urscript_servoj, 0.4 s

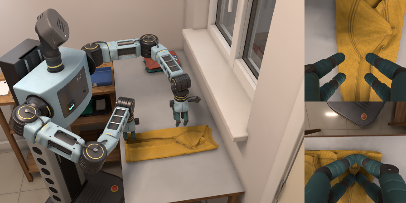R joints 67 5 -91 102 -111 88 157, 304 90 29, -4 6 -100, -50 86 7, 0, tips 18 -4 131, 19 6 132, -19 8 133, -19 -8 133. L joints 90 43 -94 90 -90 86 -13, 522 204 111, 1 0 -100, 50 -86 0, 31, tips 19 23 131, 19 -24 131, -19 -24 131, -19 24 131. Torso joints 649. Base. Camera 823 -806 1119, -30 70 -65, 93 37 -3
servoj([1.1722, 0.0815, -1.5902, 1.7838, -1.9412, 1.5366, 2.7417]) # right
rq_move(255) # right
set_thumb([0.018, -0.004, 0.131]) # right
set_index([0.019, 0.006, 0.132]) # right
set_middle([-0.019, 0.008, 0.133]) # right
set_ring([-0.019, -0.008, 0.133]) # right
servoj([1.5676, 0.7581, -1.6398, 1.5705, -1.5792, 1.4929, -0.2314]) # left
rq_move(185) # left
set_thumb([0.019, 0.023, 0.131]) # left
set_index([0.019, -0.024, 0.131]) # left
set_middle([-0.019, -0.024, 0.131]) # left
set_ring([-0.019, 0.024, 0.131]) # left
set_torso([0.649])
set_base([0.000, 0.000, 0.0000])

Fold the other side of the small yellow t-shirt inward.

rq_move(210) # right
set_thumb([0.018, -0.020, 0.130]) # right
set_index([0.019, 0.023, 0.131]) # right
set_middle([-0.019, 0.023, 0.131]) # right
set_ring([-0.019, -0.023, 0.131]) # right
rq_move(186) # left
set_index([0.019, -0.023, 0.131]) # left
set_middle([-0.019, -0.023, 0.131]) # left
set_base([0.000, 0.000, -0.0002])
